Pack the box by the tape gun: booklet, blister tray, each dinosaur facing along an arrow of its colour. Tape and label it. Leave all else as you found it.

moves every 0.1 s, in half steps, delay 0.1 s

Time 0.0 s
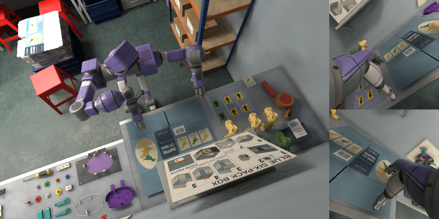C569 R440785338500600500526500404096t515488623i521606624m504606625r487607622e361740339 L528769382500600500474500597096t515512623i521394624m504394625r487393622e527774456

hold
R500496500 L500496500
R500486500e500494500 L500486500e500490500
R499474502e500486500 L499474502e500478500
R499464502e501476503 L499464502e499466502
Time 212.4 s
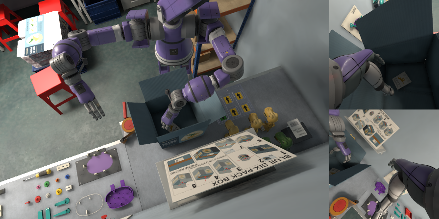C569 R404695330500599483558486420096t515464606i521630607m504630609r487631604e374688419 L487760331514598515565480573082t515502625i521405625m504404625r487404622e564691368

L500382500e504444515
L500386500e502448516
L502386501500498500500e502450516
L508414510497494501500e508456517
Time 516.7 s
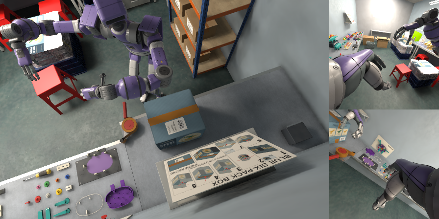C569 R297719396495598483531485406096t515488623i521604625m504607625r487606622e293724480 L376732370466573560590507543054t515488624i521418625m504418625r487419622e482715375

L518610488499438473500t501515501i500482500m500482500r500482500e534450521
L522608486501438474500t500518498i500484498m500483499r500484499e512442518
L526602479501438474500t500518494i500484494m500483496r500482496e492444512
L532598473502438472500t500518492i500484492m500485494r500485494e477468502
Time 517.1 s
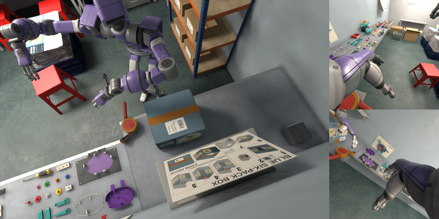C569 R297719396495598483531485406096t515488623i521604625m504607625r487606622e293724481 L381756366458581542561491578096t515509624i521396625m504396625r487396622e489705380

L534594467502436472500t498512493i500486493m500489494r500489495
L536596464502436472500t499506496i500490494r500493496
L536592461501436474500t500502498i500493495
L536592461502436472500e442528478
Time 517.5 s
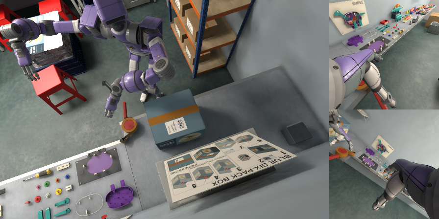C569 R297718396494598483531485406096t515488623i521604625m504607625r487606622e292724480 L388777359460588524517481597096t514524616i521385620m504382618r487382615e484703378

L536584461502436472500i501495496e433524482
L536572461500436471500i501496497e429528484
L537554460500436471500i500496497e433520489
L539534459502438472500i500496497e437514494
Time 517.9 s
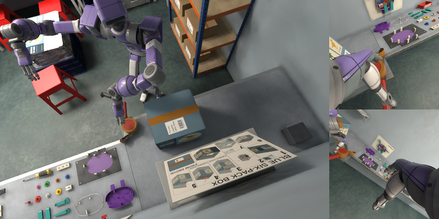C569 R297719396494598483531485406096t515488623i521604625m504607625r487606622e292724480 L397795350471595508466482592096t515524616i521383619m504382618r487381615e471709374

L539516459503438473500i500496497
L539506459503440473500i500496497
L537502462503444473500i500496497
L534502467501450477500i500496497
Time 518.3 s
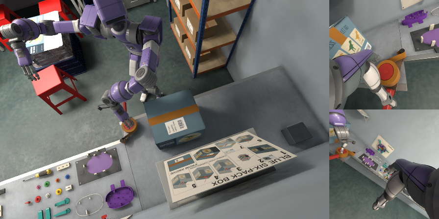C569 R297719396494598483531485406096t515488623i521604625m504607625r487606622e292724480 L406798340488599501426491567096t515524616i521383619m504382618r487381615e459713373

L523500477501464484500i501496497
L514500486502476489500i501496497
L507500493502488494500
Li500496497
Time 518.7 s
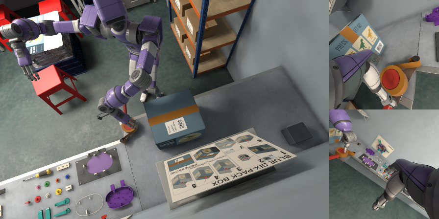C569 R297719396494598483531485406096t515488623i521604625m504607625r487606622e292724480 L411798336500600501411499546096t515524616i521383619m504382618r487381615e451717374

Li500496497
Li500497497
Li500497497
Li500497497
Li500496497
L503498499i500496497
Li500496497
Li500496497
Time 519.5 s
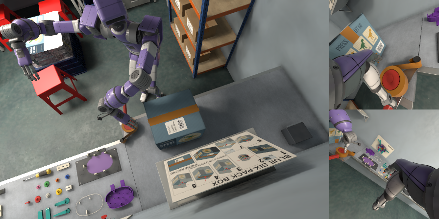C569 R297719396494598483531485406096t515488623i521604625m504607625r487606622e292724480 L412798336500600501411500546096t515524616i521383619m504382618r487381615e451717374

Li501496497
Li501496497
Li500496497
Li500496497
Li500496497
Li500496497
Li500496497
Li500496497
Li501497497
Li501497497
Li500497497
Li500496497
Li500496497
Li500496497
Li500496497
Li500496497
hold
Li501496497
Li501496497
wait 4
Li500497497
Li500497497
Li500497497
Li500496497
Li500496497
Li500496497
Li500496497
Li500496497
Li500496497
Li500496497
L500502500
L500512500i501496497
L500526500i501496497
L500542500497500501500i501496497e497536498
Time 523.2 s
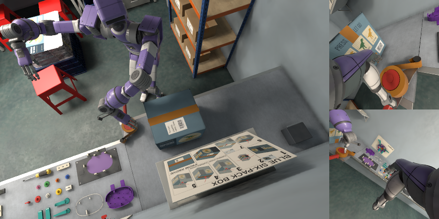C569 R297719396494598483531485406096t515488623i521604625m504607625r487606622e292724480 L412800336500600501411500546096t515524616i521383619m504382618r487381615e451718374

L499552497i500497497
L501554498i500497497e496546499
L500548500500500500500i500497497e499548502
L500540500i500496497e496540502
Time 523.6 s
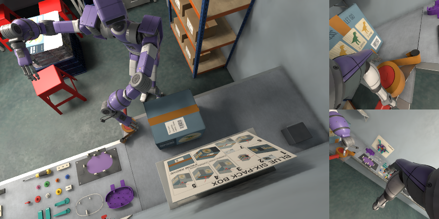C569 R297719396494598483531485406096t515488623i521604625m504607625r487606622e292724480 L412811335500600500411500546096t515524616i521383619m504382618r487381615e450726374

L500532500i500496497e498532503
L499522502i500496497e503526502
L500510500i500496496e504516501
Li500496496e503510499
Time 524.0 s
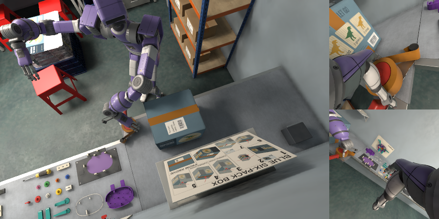C569 R297719396494598483531485406096t515488623i521604625m504607625r487606622e293724481 L412816335500600500411500546096t515524616i521382618m504382618r487381615e450733374

Li500497495
Li501497494
Li500498496
Li500502501
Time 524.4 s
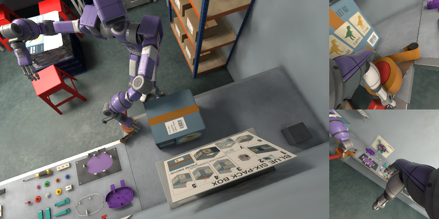C569 R297719396494598483531485406096t515488623i521604625m504607625r487606622e292724480 L412817335500600500411500546096t515524616i521379614m504382618r487381615e450735374

hold
Li500504503
Lt500500501i500500501m500500501r500502501
Lt500495503i500504503m500504503r500506504
Li500505503m500505503
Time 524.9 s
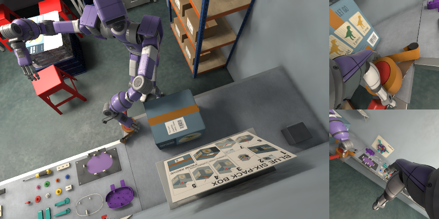C569 R297719396494598483531485406096t515488623i521604625m504607625r487606622e292724480 L412817335500600500411500546096t515524616i521381616m504382618r487381615e450735374

Li500507504m500506503r500506503
Lt500502499i500505503m500505503r500506503
Li500504503m500504503r500506503
Li500499500m500504503
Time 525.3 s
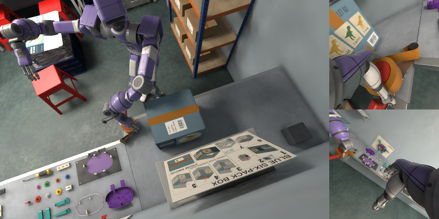C569 R297719396494598483531485406096t515488623i521604625m504607625r487606622e292724480 L412816335500600500411500546096t515521618i521387620m504388622r487389619e450735374

Lm500505502r500505501
Lm500506501r500505500
Lm500506501r500506500
Lt500499500i500503501m500501500r500502500
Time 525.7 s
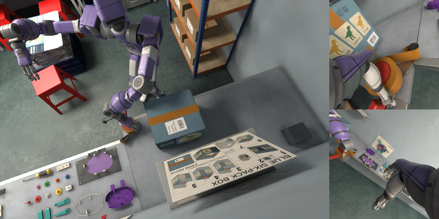C569 R297719396494598483531485406096t515488623i521604625m504607625r487606622e292724480 L412816335500600500411500546096t515523617i521386620m504394625r487396621e450735374

Lt500489504i500510504m500504501
Lt501479507i500515505m500507501r500499500
Lt501474507i499517505m500510501
Lm500511501
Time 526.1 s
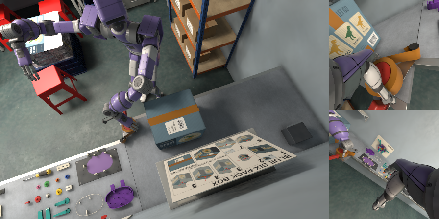C569 R297719396494598483531485406096t515488623i521604625m504607625r487606622e292724480 L412816335500600500411500546096t515517620i521391622m504396625r487398621e450735374

Lt500482504i499516504m500512501
Li499517504
Lt499484503m501513501
hold
hold
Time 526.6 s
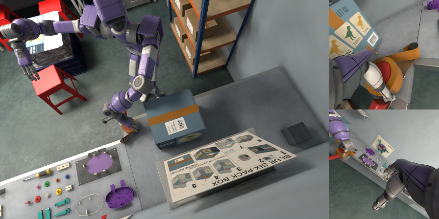C569 R297719396494598483531485406096t515488623i521604625m504607625r487606622e292724480 L412816335499600500411500546096t516512621i522392622m504396625r487397621e451734374

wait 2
Lt498485503m501514501r500501501
hold
L499500502
L499490502
L499480502
L498458503t497486503
L497436508
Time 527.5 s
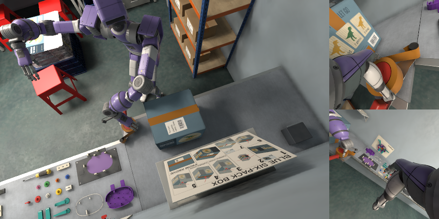C569 R297719396494598483531485406096t515488623i521604625m504607625r487606622e292724480 L412815336500600500411500546096t516512621i521395623m504396626r487397622e451733374

L501414513500502500500i499510503r500500499
L504402515501506498500e527438496
L515396510501514498500e539428499
L528394502500522500500e554430502
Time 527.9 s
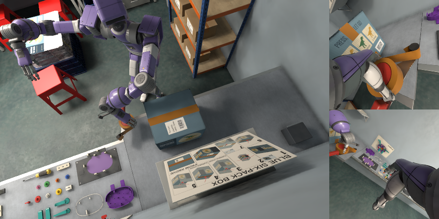C569 R297718396495598483531485406096t515488623i521604625m504607625r487606622e292724480 L412798338500600499412500548096t515513621i521395623m504397626r487398621e456723373

L540394491502528501500e569432508
L549394485503534499500e579436514
L554394481501538498500e585438523
L555396482500540500500e587448529
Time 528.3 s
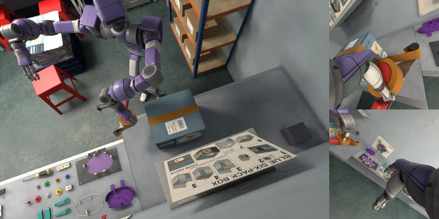C569 R297719396495598483531485406096t515488623i521604625m504607625r487606622e292724480 L420774337500600500424500565096t515513621i521395623m504397626r487398621e471708375

L557400483502542501500e592460535
L561402481503546499500t499486503m500513501e589468540
L562412479501544498500e585480542
L559420480500542500500e576490541
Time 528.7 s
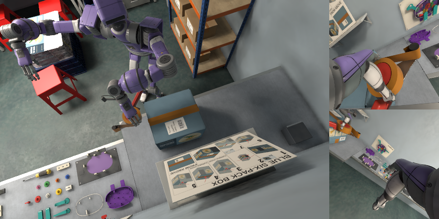C569 R297719396495598483531485406096t515488623i521604625m504607625r487606622e293724481 L432753332500600500449500586096t515513621i521395623m504397626r487398621e490699382

L546440485500534500500e555496532
L531458489500524500500
L516478494500512500500t499487502i500511503
hold
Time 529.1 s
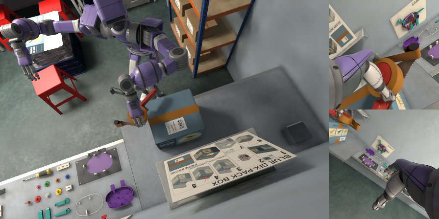C569 R297718396494598483531485406096t515488623i521604625m504607625r487606622e293724481 L443740329500600500473500596096t515513621i521395623m504397626r487398621e503698389

hold
L500498500501500498500
Li500512503m500514501
hold
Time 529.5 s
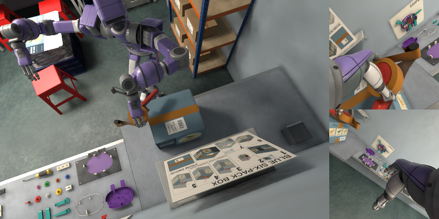C569 R297719396494598483531485406096t515488623i521604625m504607625r487606622e293724481 L444739329500600500475500597096t515512621i521395623m504396626r487398621e504698390

hold
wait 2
B501504504
B502509512
B504515521
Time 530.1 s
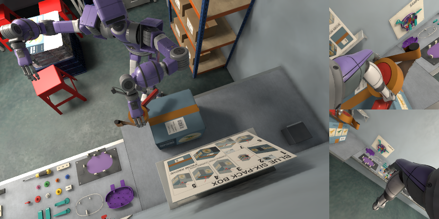C569 R297719395495598483531485406096t515488623i521604625m504607625r487606622e293724480 L444739329500600500474500597096t515513621i521395623m504397626r487398621e505698390

B505521528
B506526535
B506530540
L502498501 B507532543
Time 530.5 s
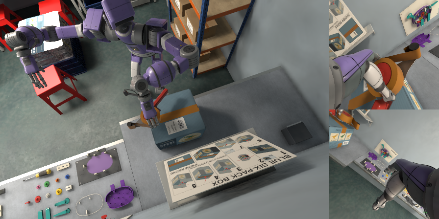C569 R313719381496598482539485409096t515488623i521604625m504607625r487606622e301724465 L465739326500600500466500594096t515513621i521395623m504397626r487398621e519698392

B507534545
B507534546
B507534546
Lm499515501 B507533545
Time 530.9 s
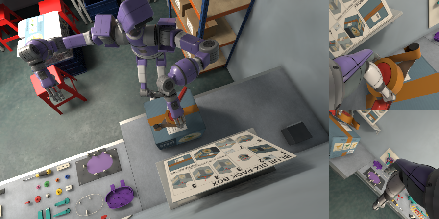C569 R341719360498598482551485415096t515488623i521604625m504607625r487606622e318724442 L499739327500600500454500589096t515513621i521395623m504397626r487398621e544698399

B507530540
B506526534
B505521528
B503515521
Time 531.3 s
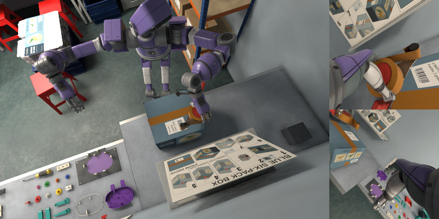C569 R369718344500598482561485422096t515488623i521604625m504607625r487606622e335724422 L530739331500600500443500582096t515513621i521396623m504397626r487398621e565698409

B502509513
B501504506
B503504507
B508510516
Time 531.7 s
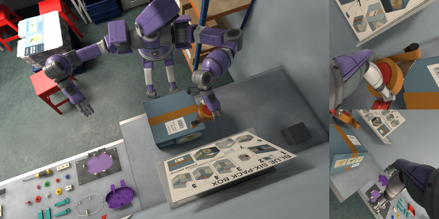C569 R379718340501598482564485425096t515488623i521604625m504607625r487606622e342724416 L540739334500600500440500580096t515513621i521396623m503397627r487398621e572698413

B513518528
B516524538
B520529546
B522533552
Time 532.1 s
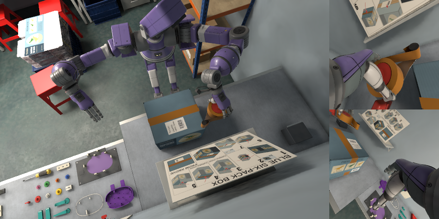C569 R396719330503598482570485430096t515488623i521604625m504607625r487606622e353724403 L557739336500600500434500575096t515513621i521396623m504397627r487398621e583698417

B523535555
B523535555
B523534553
B521531548
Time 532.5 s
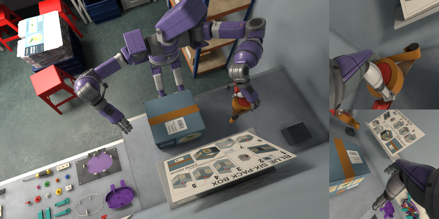C569 R435719313506598483580485442096t515488623i521604625m504607625r487606622e381724378 L593739345500600500422500563096t515513621i521396624m503397627r487398621e605698430

B518527543
B514521534
B509514523
B505507513
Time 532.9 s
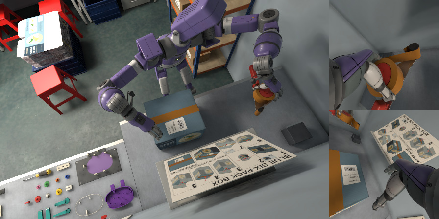C569 R468719304508598484587486453096t515488623i521604625m504607625r487606622e406724362 L621739356500600500415500552096t515513621i521396623m503397627r487398621e621698442

hold
hold
hold
hold
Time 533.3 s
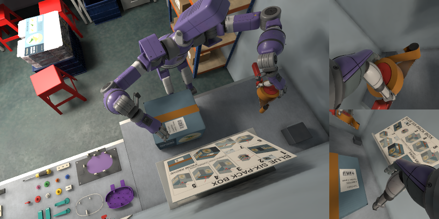C569 R473719303508598484588485455096t515488623i521604625m504607625r487606622e410724360 L624739359500600500414500550096t515513621i521396624m503397627r487398621e624698445

hold
hold
hold
hold
Lt497488503m501514501
